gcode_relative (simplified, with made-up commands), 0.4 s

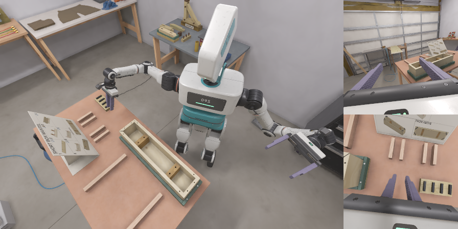R 203 -646 147, 33 -15 -93, -42 -91 0, 31. L 352 373 341, 67 -74 -7, -74 -68 1, 128. Base. Camera 725 22 1015, -55 -21 -81, -32 95 -2

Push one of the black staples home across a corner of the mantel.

T1 G91 G1 X-56.1 Y-68.2 Z-31.0 A0.0 B-0.8 C0.1 S31.2
